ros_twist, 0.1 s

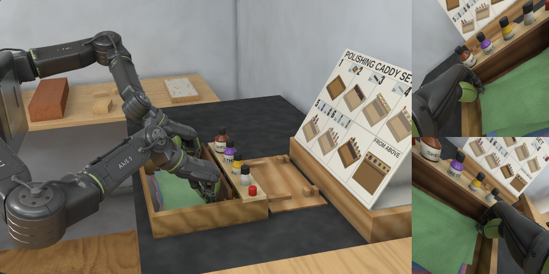R 549 -238 49, 12 5 -99, 99 1 13, 0, tips 16 47 123, 16 61 125, 6 45 63, -10 43 56, -22 42 51. L 545 -22 49, 14 -5 -99, -99 -3 -14, 0, tips 16 -47 122, 16 -62 124, 7 -45 63, -10 -43 56, -22 -42 51. Base. Camera 371 -1125 591, 19 90 -39, 97 -22 -5

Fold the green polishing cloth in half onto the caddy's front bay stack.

right_twist: {linear: {x: 0.001, y: 0.007, z: 0.013}, angular: {x: 0.00, y: 0.00, z: 0.00}}
right_gripper: {position: 0.000}
right_thumb: {thumb_x: 0.000, thumb_y: 0.000, thumb_z: 0.000}
right_index: {index_x: 0.000, index_y: 0.000, index_z: 0.000}
right_middle: {middle_x: 0.000, middle_y: 0.000, middle_z: 0.000}
right_ring: {ring_x: 0.000, ring_y: 0.000, ring_z: 0.000}
right_little: {little_x: 0.000, little_y: 0.000, little_z: 0.000}
left_twist: {linear: {x: -0.002, y: 0.002, z: 0.017}, angular: {x: 0.00, y: 0.00, z: 0.00}}
left_gripper: {position: 0.000}
left_thumb: {thumb_x: 0.000, thumb_y: 0.000, thumb_z: 0.000}
left_index: {index_x: 0.000, index_y: 0.000, index_z: 0.000}
left_middle: {middle_x: 0.000, middle_y: 0.000, middle_z: 0.000}
left_ring: {ring_x: 0.000, ring_y: 0.000, ring_z: 0.000}
left_little: {little_x: 0.000, little_y: 0.000, little_z: 0.000}
cmd_vel: {linear: {x: 0.000, y: 0.000}, angular: {z: 0.00}}
